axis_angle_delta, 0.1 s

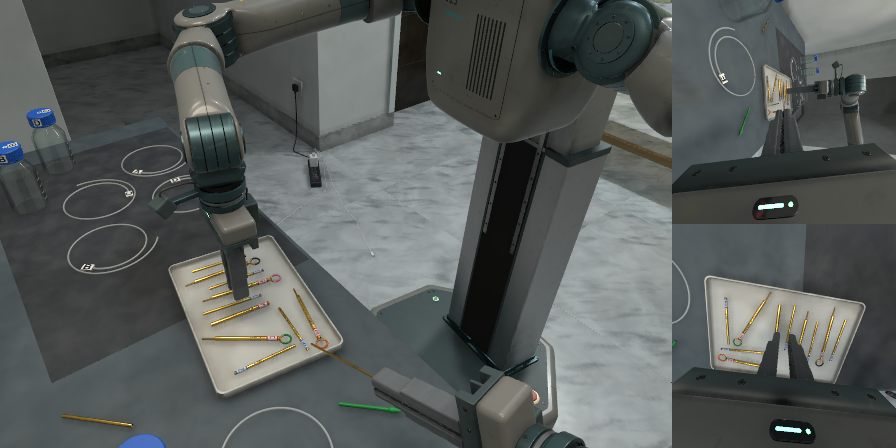R 594 56 853, -1 0 -100, 1 -100 0, 16. L 524 378 944, 24 -91 -34, 9 -33 94, 3. Base. Camera 736 648 1425, -38 -70 -61, -88 48 0

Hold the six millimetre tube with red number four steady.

right position: 0.1 1.8 -1.5; rotation: 0.59 -0.76 0.26 0.4
left position: 0.0 0.0 0.0; gripper: 0.5
base: 0.0 0.0 0.0
